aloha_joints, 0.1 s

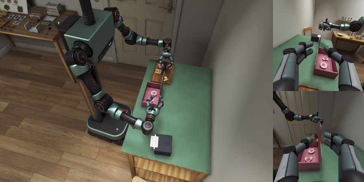R joints 27 15 58 102 -101 -8, 539 -135 238, -5 100 0, 100 5 7, 28, tips 0 -23 145, 12 22 146, -12 22 146. L joints 11 26 82 109 -82 10, 520 182 239, 20 -97 -10, -97 -22 10, 28, tips 0 23 145, 12 -22 147, -12 -22 147. Torso joints 800. Base. Camera 686 -850 1261, -23 56 -79, 94 34 -3
[0.190, 0.450, 1.432, 1.898, -1.432, 0.182, 0.22, 0.000, 0.023, 0.145, 0.012, -0.022, 0.147, -0.012, -0.022, 0.147, 0.475, 0.260, 1.021, 1.788, -1.755, -0.135, 0.22, 0.000, -0.023, 0.145, 0.012, 0.022, 0.146, -0.012, 0.022, 0.146, 0.800, 0.000, 0.000, 0.000]

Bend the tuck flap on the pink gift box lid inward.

[0.281, 0.377, 1.275, 1.923, -1.570, 0.005, 0.22, 0.000, 0.022, 0.146, 0.012, -0.022, 0.147, -0.012, -0.022, 0.147, 0.547, 0.214, 0.929, 1.737, -1.792, -0.096, 0.22, 0.000, -0.023, 0.145, 0.012, 0.022, 0.146, -0.012, 0.022, 0.146, 0.800, 0.000, 0.000, 0.000]
